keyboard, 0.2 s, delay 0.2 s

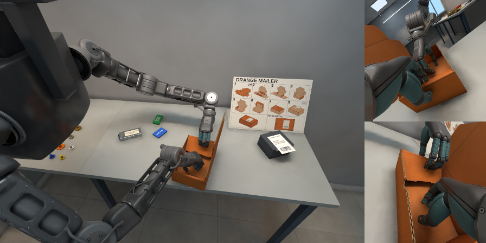R 24 739 513, -3 100 6, 83 -1 55, 29, tips 14 25 124, 21 69 126, 3 68 125, -12 69 121. L 87 693 632, -6 96 -27, 23 28 93, 27, tips 17 -28 122, 21 -68 124, 4 -72 124, -13 -75 122. Base. Camera 1607, -2 66 75, 100 2 0

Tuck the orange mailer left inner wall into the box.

R> z4 L> f8 w2 i4 l1 thumb 1 5 1 index 0 -3 0 ring 0 -4 0
